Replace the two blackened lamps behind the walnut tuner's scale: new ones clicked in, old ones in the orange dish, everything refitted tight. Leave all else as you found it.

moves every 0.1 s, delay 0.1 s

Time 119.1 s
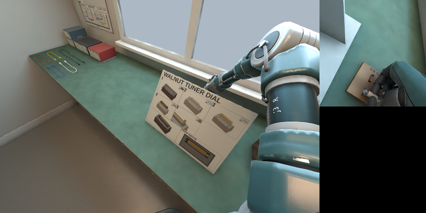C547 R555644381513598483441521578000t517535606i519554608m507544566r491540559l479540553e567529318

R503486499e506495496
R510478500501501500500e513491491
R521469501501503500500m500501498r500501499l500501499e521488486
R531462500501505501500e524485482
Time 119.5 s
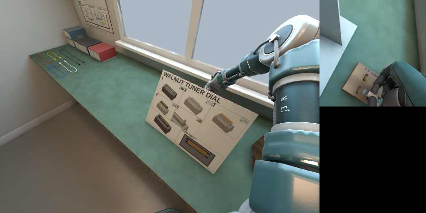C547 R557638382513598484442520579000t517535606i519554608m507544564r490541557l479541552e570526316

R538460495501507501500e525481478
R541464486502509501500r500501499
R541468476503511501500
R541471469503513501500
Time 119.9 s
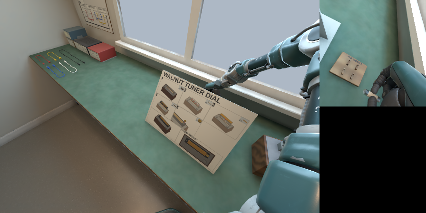C547 R572623379509598485450518585000t517535606i519554608m507545562r490542556l478541551e579518307

R541472467503514501500
R541473466502514501500
R541474465502513501500
R541476464502513501500
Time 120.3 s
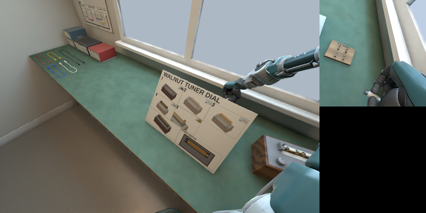C547 R589612366505599488467513594000t517535606i519554608m507545562r490542556l478541551e588507292

R540481462503513500500
R540488459502513500500
R539493456501512499500
R539496455501512499500
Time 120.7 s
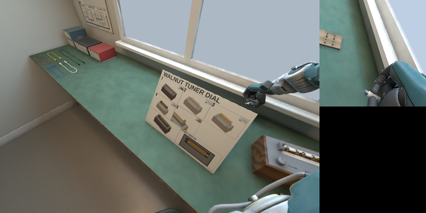C547 R605606352502600491484509598000t517535606i519554608m507545562r490542556l478541551e595500275

R539496455502512499500
R539496454502513500500
R539496454501513500500
R539496455501512500500
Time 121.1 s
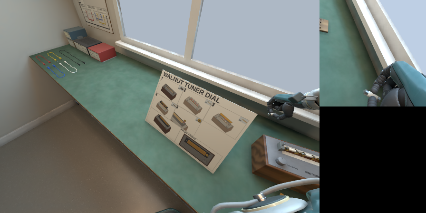C547 R621605334500600494502506600000t517535606i519554608m507545562r490542556l478541551e599498259

R539496455501512499500
R539497455501512499500
R538496455501512499500
R538496456502512500500t501505499i501494496r500501499e505507467
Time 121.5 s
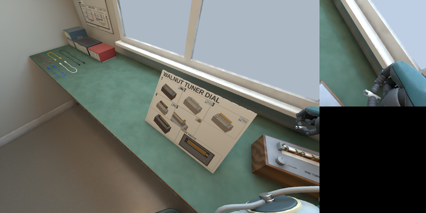C547 R637603316500600496519504598000t517535606i519554608m507545562r490542556l478541551e601498245

R537500457502512500500
R534506458501511500500
R530512461501509499500
R526518465501507499500
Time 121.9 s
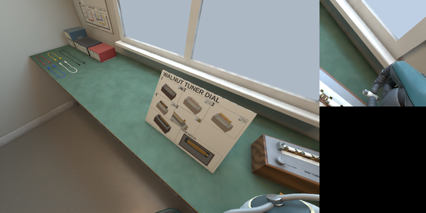C547 R651604300499600499534501594000t518535606i519554608m507545562r490543556l478541551e603501233

R521521471501506499500
R516518478500505499500
R509511486
R503505494
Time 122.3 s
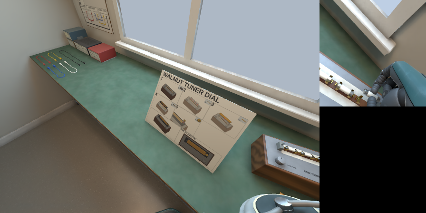C547 R660612289500600500541500591000t518535606i519554608m507545562r490543556l478541551e606508225

R499501499
hold
hold
hold
hold
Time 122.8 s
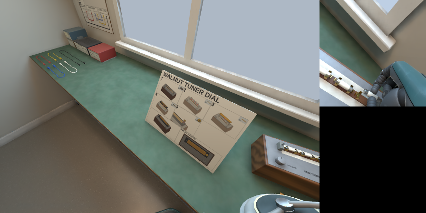C547 R660613288500600500541500591000t518535606i519554608m507545562r490543556l478541551e606509224

R498499502
hold
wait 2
R499504499500501500500t501506497i502493495
R499509499t501507497
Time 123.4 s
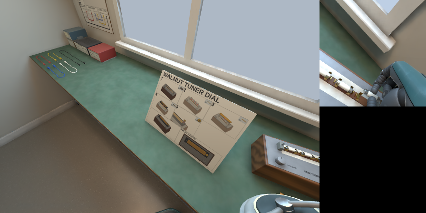C547 R660612288500600500541500591000t518535606i519554608m507545562r490543556l478541551e606509225

R498511499500501500500
R499510499500501500500
R498508499
R499507500
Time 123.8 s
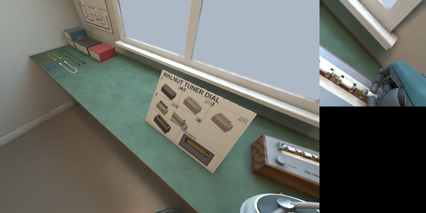C547 R660616288500600500543500590000t518535606i520554608m507545562r490543556l478541551e608511224

R499508500
R499509500
R499510500
R499512500
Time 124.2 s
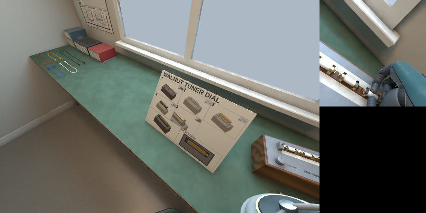C547 R660619288500600500543500590000t518535606i520554607m507545562r490543555l478541551e609513224

R499512500
hold
hold
R498502500
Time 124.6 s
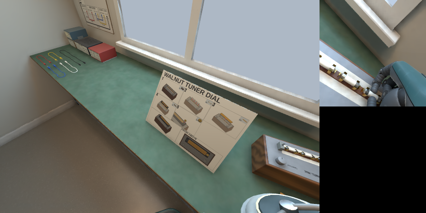C547 R662619288501600500543499590000t518535605i520554606m507545562r490544554l478541551e611514225

R498494500
R498493500
hold
hold
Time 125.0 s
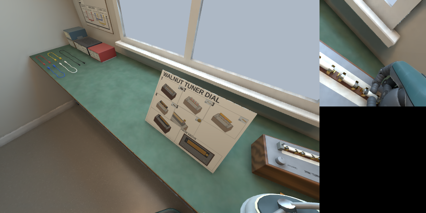C547 R660618287500600499543500590000t518535606i520554607m507545562r490543555l478541551e608512225

hold
hold
R499499501
R499498500
R499498500
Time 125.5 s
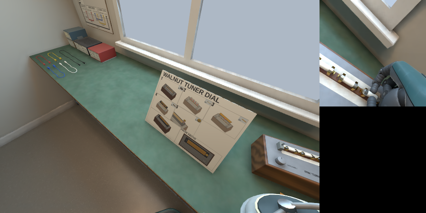C547 R660617287500600500543500590000t518535606i520554607m507545562r490543555l478541551e608512224

hold
hold
R499499501
R499498501
hold
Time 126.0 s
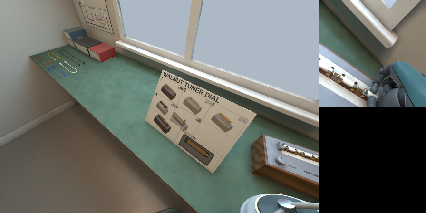C547 R660617288500600500543500590000t518535606i520554607m507545562r490543555l478541551e608512224

hold
R498499500
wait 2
R499501500
R499503500
R499504500t500506497
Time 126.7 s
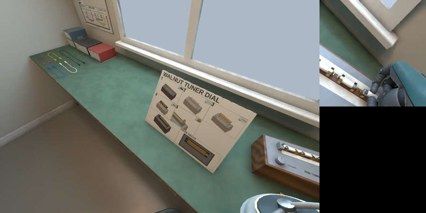C547 R660617287500600500543500590000t518535606i520554607m507545562r490543555l478541551e608511224

R499503501t500504498i500495497
Rt500501499i500498499
Rt500499500i500501500
Rt500499500
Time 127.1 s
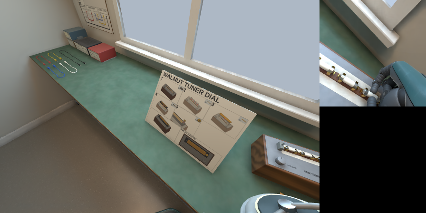C547 R660618288500600500543500590000t518535606i520554607m507545562r490543555l478541551e608512224

R499500500t500498500i500502500
Rt500497500i500502500
Rt500494501i500507500m500500502r500499502l500499501
Rt500497500i499507500m500499506r500497503l501498503
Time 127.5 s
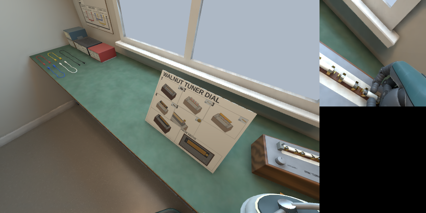C547 R660618287500600500543500590003t518532606i520557608m507545562r490543555l478541551e609512224

Rt500499500i498505500m500500507r500499505l501498505
Rt500502499m500500506r500499504
Rt500501500m499500506r500499506
R498499500l500500502
